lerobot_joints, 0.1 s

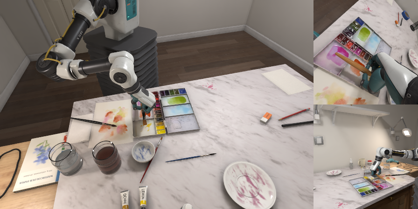R joints 4 63 122 68 -79 -11, 400 -372 39, -21 -18 -96, 74 61 -27, 4, tips 18 33 106, 19 59 107, 6 45 62, -10 43 56, -22 42 51. Torso joints 236. Camera 747 -755 577, -41 58 -70, 84 54 -5
{"j1.pos": 3.6, "j2.pos": 63.3, "j3.pos": 122.2, "j4.pos": 68.1, "j5.pos": -79.5, "j6.pos": -10.7, "grip.pos": 4, "thumb_x.pos": 18.0, "thumb_y.pos": 33.4, "thumb_z.pos": 105.7, "index_x.pos": 18.6, "index_y.pos": 59.3, "index_z.pos": 107.2, "middle_x.pos": 6.4, "middle_y.pos": 45.3, "middle_z.pos": 62.4, "ring_x.pos": -10.0, "ring_y.pos": 43.4, "ring_z.pos": 55.7, "little_x.pos": -21.7, "little_y.pos": 41.5, "little_z.pos": 50.8, "t1.pos": 235.8}

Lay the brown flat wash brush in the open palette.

{"j1.pos": 3.6, "j2.pos": 63.3, "j3.pos": 122.1, "j4.pos": 68.2, "j5.pos": -79.4, "j6.pos": -10.6, "grip.pos": 1, "thumb_x.pos": 18.0, "thumb_y.pos": 35.1, "thumb_z.pos": 104.4, "index_x.pos": 19.1, "index_y.pos": 55.4, "index_z.pos": 105.3, "middle_x.pos": 6.4, "middle_y.pos": 45.3, "middle_z.pos": 62.4, "ring_x.pos": -10.1, "ring_y.pos": 43.7, "ring_z.pos": 55.4, "little_x.pos": -21.0, "little_y.pos": 40.7, "little_z.pos": 51.5, "t1.pos": 235.8}
